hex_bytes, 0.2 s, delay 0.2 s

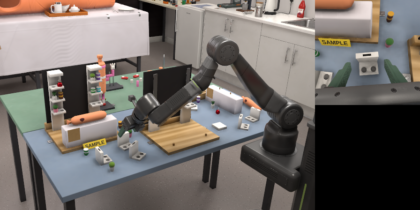R -110 762 1442, -40 80 45, 75 0 66, 72. Base. Camera 1607, 1 40 92, 100 -3 0

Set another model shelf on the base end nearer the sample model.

7CB7FD92080080080057C800800800
